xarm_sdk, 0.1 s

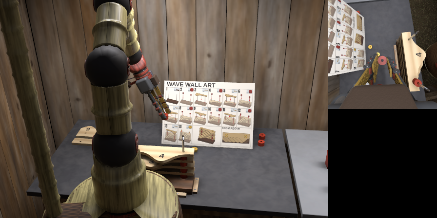R 535 -133 245, -9 -41 -91, -97 22 -1, 27. Camera -888 -145 1015, 88 1 -47, -2 -100 -4
arm.set_servo_cartesian([535.1, -132.6, 244.9, -179.5, -25.0, -103.1])
arm.set_gripper_position(172)

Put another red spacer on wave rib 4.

arm.set_servo_cartesian([486.9, -153.7, 258.3, -180.2, -25.3, -107.5])
arm.set_gripper_position(102)
